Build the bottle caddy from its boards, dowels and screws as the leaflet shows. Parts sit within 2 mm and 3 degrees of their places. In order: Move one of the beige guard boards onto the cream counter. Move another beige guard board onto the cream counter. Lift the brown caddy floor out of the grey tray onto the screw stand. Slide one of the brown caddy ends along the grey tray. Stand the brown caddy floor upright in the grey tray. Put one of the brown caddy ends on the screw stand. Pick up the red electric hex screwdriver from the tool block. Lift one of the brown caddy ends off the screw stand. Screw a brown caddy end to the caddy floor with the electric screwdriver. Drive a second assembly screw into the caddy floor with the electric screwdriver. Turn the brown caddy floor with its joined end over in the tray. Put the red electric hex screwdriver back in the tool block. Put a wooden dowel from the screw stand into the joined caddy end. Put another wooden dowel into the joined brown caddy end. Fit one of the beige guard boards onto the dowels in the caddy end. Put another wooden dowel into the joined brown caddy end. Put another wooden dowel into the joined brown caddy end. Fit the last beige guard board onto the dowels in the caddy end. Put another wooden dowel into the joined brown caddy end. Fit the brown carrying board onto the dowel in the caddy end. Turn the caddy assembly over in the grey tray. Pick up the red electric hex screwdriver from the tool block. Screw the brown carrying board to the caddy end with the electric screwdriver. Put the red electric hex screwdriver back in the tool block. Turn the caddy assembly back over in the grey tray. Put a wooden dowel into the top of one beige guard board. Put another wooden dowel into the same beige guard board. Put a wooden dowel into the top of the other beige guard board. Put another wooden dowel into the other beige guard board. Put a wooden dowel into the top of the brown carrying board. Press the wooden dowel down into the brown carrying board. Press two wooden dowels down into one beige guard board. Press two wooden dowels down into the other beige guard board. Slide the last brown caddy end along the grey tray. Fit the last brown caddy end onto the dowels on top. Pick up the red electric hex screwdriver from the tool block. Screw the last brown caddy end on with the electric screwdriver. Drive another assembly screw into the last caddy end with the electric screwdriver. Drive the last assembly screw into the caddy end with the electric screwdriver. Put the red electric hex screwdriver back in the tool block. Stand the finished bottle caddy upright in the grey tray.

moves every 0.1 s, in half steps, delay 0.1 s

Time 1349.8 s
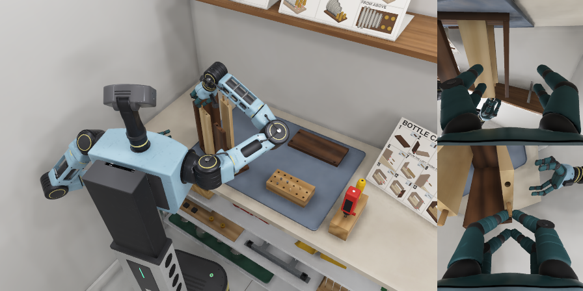C545 R466742560464585539415486450002t518491631i519509632m481507630r481495630e535735495 L429794556585500553447500585086t519551631i519449631m481449631r481551631e317782489

Rt500504499i500493497m500496498r500504498
Rt500499500i500501500m500502500r500498500
Rt500498500i500503500m500504500r500496500
Rt500496500i500504500m500506500r500494500
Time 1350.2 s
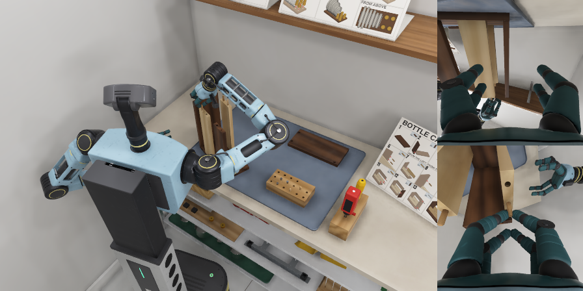C545 R466742560464585539415486450003t518491631i519510632m481508630r481494630e535735495 L429794556585500553447500585086t519551631i519449631m481449631r481551631e317782489

Rt500494500i500506499m500507500r500491500
Ri500504499
Rt500497500m500504501
Ri500500499
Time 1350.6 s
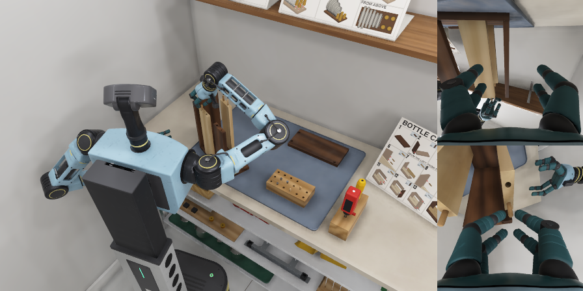C545 R466742560464585539415486450014t518485631i519516631m481514630r481487630e535735495 L429794556585500553447500585086t519551631i519449631m481449631r481551631e317782489

Ri500499500
Rm500499500
R500496496m500499500
R500492496
R500486496
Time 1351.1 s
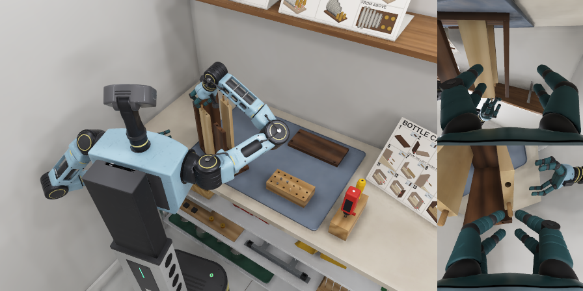C545 R466742559464585539415486450015t518484631i519515631m481515631r481484631e535735495 L429794556585500553447500585086t519551631i519449631m481449631r481551631e317782489

R500482496
R500482498
hold
hold
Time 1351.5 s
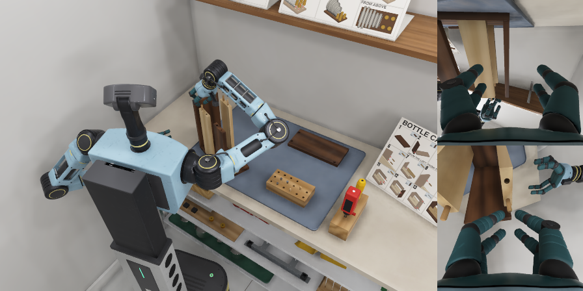C545 R466739559464585539415486450015t518484631i519515631m481515631r481484631e534734495 L429794556585500553447500585086t519551631i519449631m481449631r481551631e317782489

hold
R500496496t500499500i500502500m500502500r500499500
R504476494500498498500
R514456488498496496500
R542458474494490488500
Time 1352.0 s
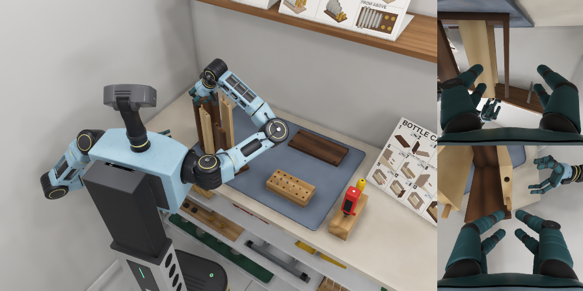C545 R466738559464585539415487450017t518484631i519516631m481516631r481484631e534733496 L429794556585500553447500585086t519551631i519449631m481449631r481551631e317782489

R572478457490482478500
R600502441486474470500e528488452
R618520435484468468500e534484434
R630538437482462470500e537486418
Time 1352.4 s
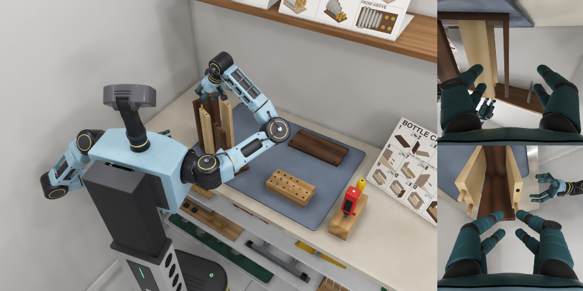C545 R476733553469590532418493443018t518483631i519517631m481517631r481483631e536730492 L429794556585500553447500585086t519551631i519449631m481449631r481551631e317782490

R634552443482458476500e535502416
R632568451484456484500
R628582457486454490500
R622592457490454496500
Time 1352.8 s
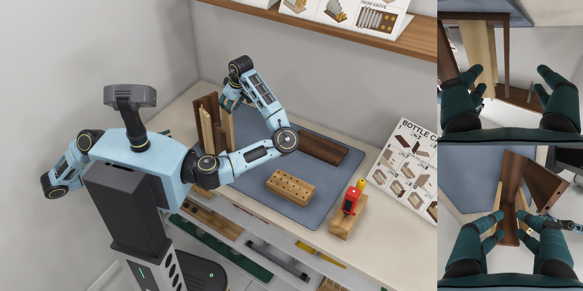C545 R499741544477596517433497425018t518483631i519517631m481517631r481483631e542730478 L429794556585500553447500585086t519551631i519449631m481449631r481551631e317782490

R618596451492454500500
R612598441494456504500
R605598431494456506500
R597596421498458510500
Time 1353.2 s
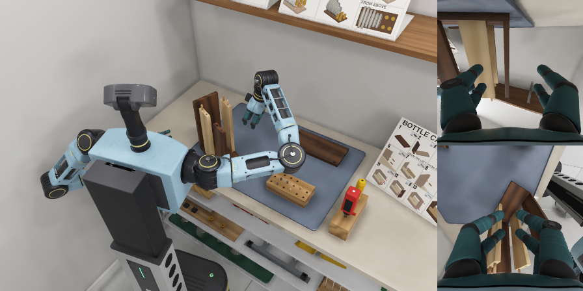C545 R519757536474596506456493411018t518483631i519517631m481517631r481483631e546737464 L429794556585500553447500585086t519551631i519449631m481449631r481551631e317782490

R591594413500458512500
R583592403502460514500
R575592397504462516500
R565590392506464516500
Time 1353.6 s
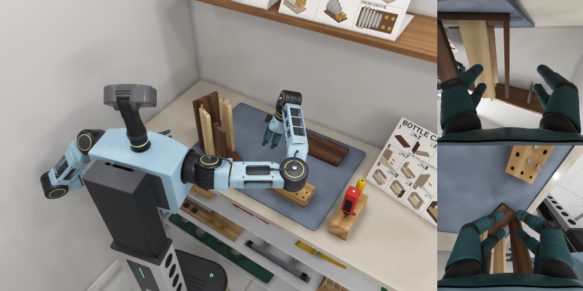C545 R536774522466594498480490402018t518483631i519517631m481517631r481483631e545739449 L429794556585500553447500585086t519551631i519449631m481449631r481551631e317782490

R555584388508466518500
R543576392510468516500
R533568400510472516500
R521558416510478514500
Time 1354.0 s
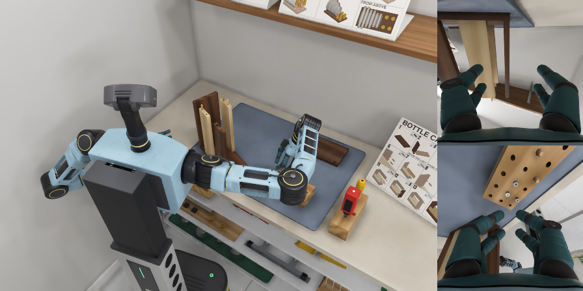C545 R546789503456590494501494400018t518483631i519517631m481517631r481483631e542736435 L429794556585500553447500585086t519551631i519449631m481449631r481551631e317782490

R516550432508484510500
R508542456506490506500
R504536478502494502500
R498524492
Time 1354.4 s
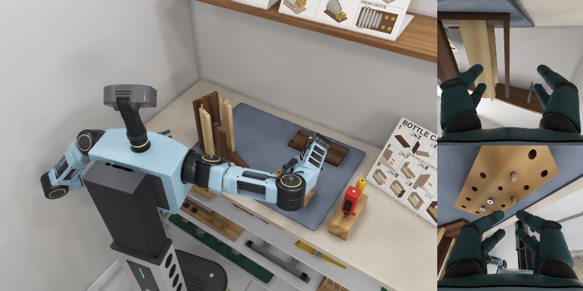C545 R550799491450587494512500401018t518483631i519517631m481517631r481483631e540733430 L429794556585500553447500585086t519551631i519449631m481449631r481551631e317782490

hold
hold
hold
hold
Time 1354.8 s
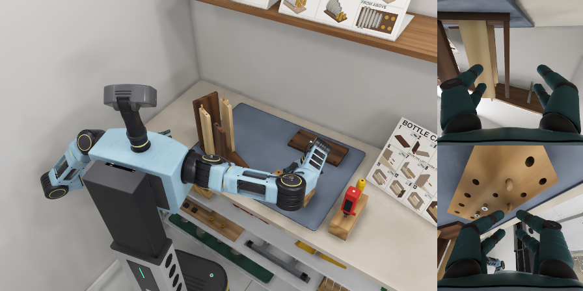C545 R550802490450586493514500401018t518483631i519517631m481517631r481483631e540734430 L429794556585500553447500585086t519551631i519449631m481449631r481551631e317782490

hold
hold
R498498502
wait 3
R496504498
R494510498
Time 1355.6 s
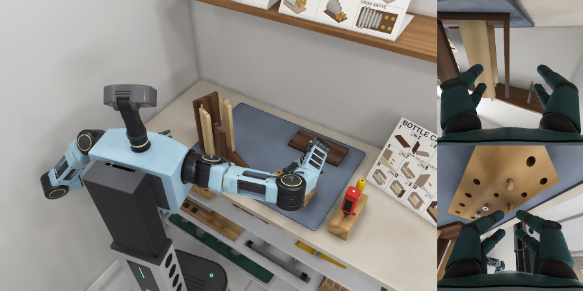C545 R550802490450586493514500401018t518483631i519517631m481517631r481483631e540734430 L429794556585500553447500585086t519551631i519449631m481449631r481551631e317782490

R494516498
R496516498t500505500i500495500m500495500r500504500
hold
R498504498t500505500i500495500m500495500
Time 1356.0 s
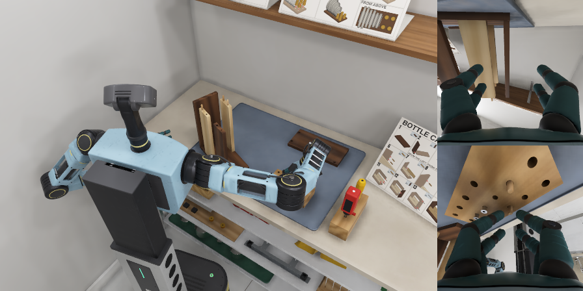C545 R549804490450586493514500401016t518484631i519517631m481517631r481484631e540734430 L429794556585500553447500585086t519551631i519449631m481449631r481551631e317782490

Rt500505500i500495500m500495500r500504500
Rt500505500i500495500m500495500r500504500
Rt500505500i500495500m500495500
Rt501500500i500500499m500495500r500504501
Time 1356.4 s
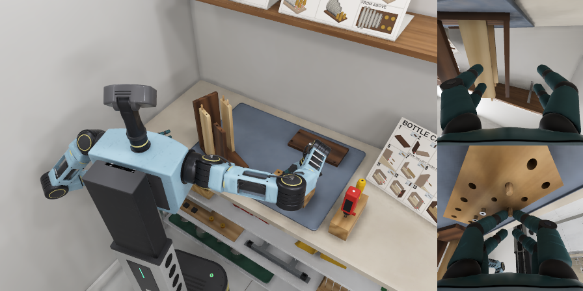C545 R549805490450586493514500401005t518490631i519512631m481510631r481489631e540734430 L429794556585500553447500585086t519551631i519449631m481449631r481551631e317782490

Rt500499499i500500499m500495500r500504500
Rr500504500
Rt500503499i500496499m500498499r500502499
Rt500507498i500491497m500493496r500506497
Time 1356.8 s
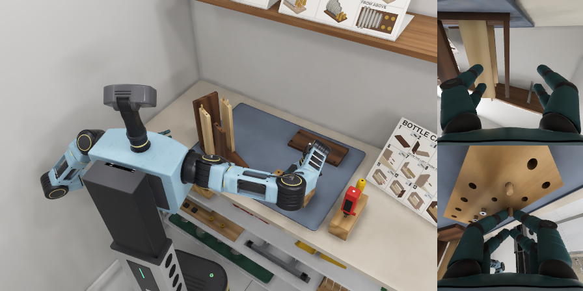C545 R549805490450586493514500401006t518490631i519512631m481506632r481492631e540734430 L429794556585500553447500585086t519551631i519449631m481449631r481551631e317782490

Rt500510497i500487495m500489494r500511495
Rt500509496i500486494m500488494r500512494
Ri500486494
R498498500
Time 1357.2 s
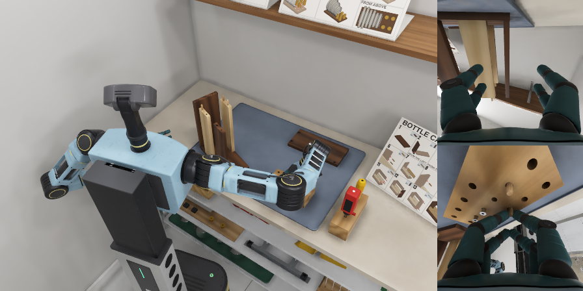C545 R549805490450586493514500401002t518492631i519511631m481505630r481493631e540734430 L429794556585500553447500585086t519551631i519449631m481449631r481551631e317782490

R498488500
R498478500
R498468498
R498462498500502498500
